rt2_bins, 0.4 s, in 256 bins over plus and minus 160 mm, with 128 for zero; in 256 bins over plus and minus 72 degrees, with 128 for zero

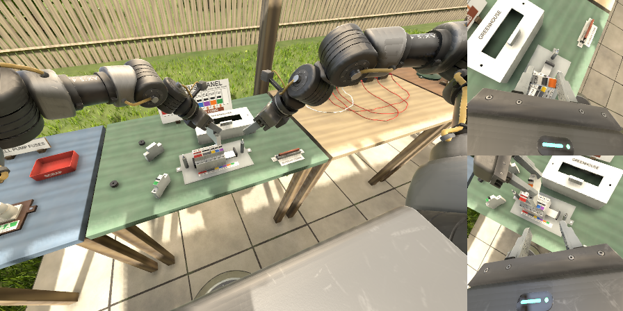R 508 -233 1106, 49 37 -79, 61 -80 0, 56. L 621 -133 1044, 16 -60 -79, -97 -26 0, 44. Base. Head -20 49. Camera 124 -27 1453, 62 -23 -75, -35 -94 0

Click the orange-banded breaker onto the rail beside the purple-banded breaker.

0 128 128 128 128 128 128 125 123 91 81 128 128 106 176 128 128 128 128 128
